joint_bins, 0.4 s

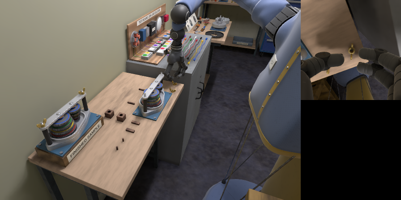R joints 123 60 -131 135 -71 3 -72, 529 -353 47, -1 0 -100, -62 -78 1, 24, tips 0 -24 159, 15 22 160, -15 23 160. Torso joints 644. Base. Camera 468 725 656, 15 -80 -58, -98 -19 0

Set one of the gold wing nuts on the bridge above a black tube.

124 129 127 127 130 123 126 40 128 128 128 128 128 128 128 128 128 128 128 128 128
